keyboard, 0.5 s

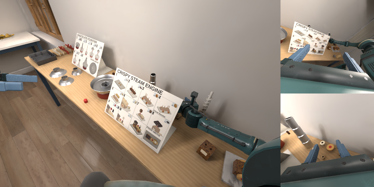R 231 518 536, 2 35 94, 100 0 -2, 56. L -326 219 298, 91 27 31, 40 -39 -83, 110. Base. Head -17 41. Camera 1431, 0 66 75, 100 0 0

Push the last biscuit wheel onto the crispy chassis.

R> f71 w10
